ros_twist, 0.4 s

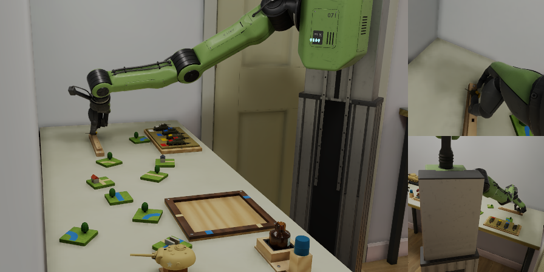R 388 -674 21, 7 -11 -99, -82 -58 0, 11, tips 18 29 107, 17 66 108, 6 43 74, -10 40 66. Base. Camera 1536 461 463, -82 -50 -27, -53 85 3

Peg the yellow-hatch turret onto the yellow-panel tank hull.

twist: {linear: {x: 0.000, y: 0.000, z: -0.013}, angular: {x: -0.01, y: -0.01, z: 0.01}}
gripper: {position: 0.011}
thumb: {thumb_x: 0.000, thumb_y: 0.000, thumb_z: 0.000}
index: {index_x: 0.000, index_y: 0.000, index_z: 0.000}
middle: {middle_x: 0.000, middle_y: 0.000, middle_z: 0.000}
ring: {ring_x: 0.000, ring_y: 0.000, ring_z: 0.000}
cmd_vel: {linear: {x: 0.000, y: 0.000}, angular: {z: 0.000}}
